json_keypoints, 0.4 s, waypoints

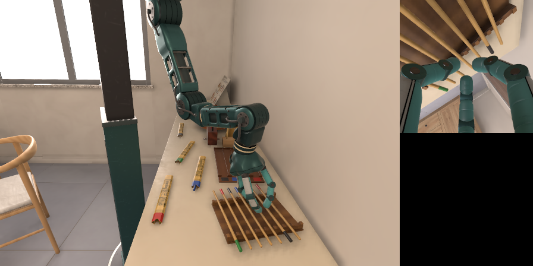R 182 -468 78, 10 -48 -87, 15 -86 49, 19, tips 0 -18 153, 15 9 153, -15 9 152. Base. Camera -169 -821 460, 41 84 -35, 90 -43 1
{"arm": {"points": [169.7, -410.3, 182.7, 178.9, -451.1, 68.6, 184.7, -484.7, 87.7], "thumb": [0.0, -18.1, 152.5], "index": [15.4, 8.9, 152.6], "middle": [-15.2, 8.8, 152.5]}, "base": [0.0, 0.0, 0.000]}

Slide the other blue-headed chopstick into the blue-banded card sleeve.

{"arm": {"points": [176.1, -424.2, 184.0, 177.3, -454.5, 66.2, 201.4, -482.3, 80.2], "thumb": [0.0, -18.8, 152.6], "index": [15.8, 8.8, 152.8], "middle": [-15.7, 8.7, 152.6]}, "base": [-0.3, 0.0, 0.000]}
